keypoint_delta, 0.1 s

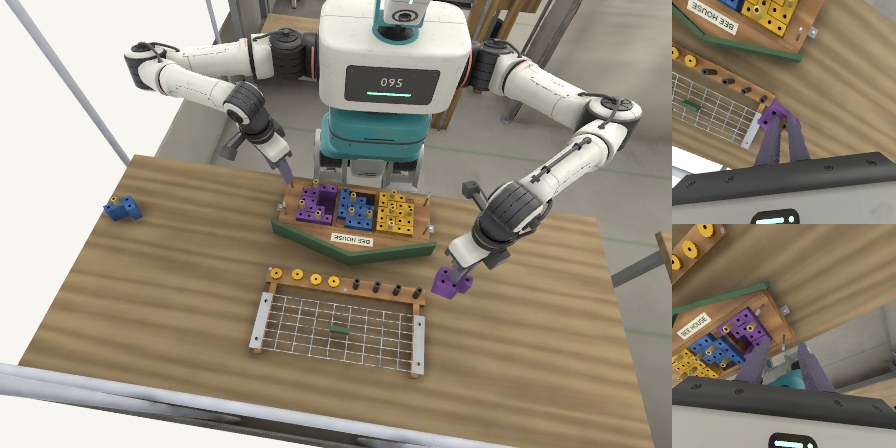R -112 735 578, 17 97 15, -67 0 74, 50. L 288 708 294, 1 100 -1, 88 0 47, 13. Base. Camera 878, 3 87 50, 100 -4 0

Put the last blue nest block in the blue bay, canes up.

R439500497486502477514501496 L451500543489501491508500511 B500500500
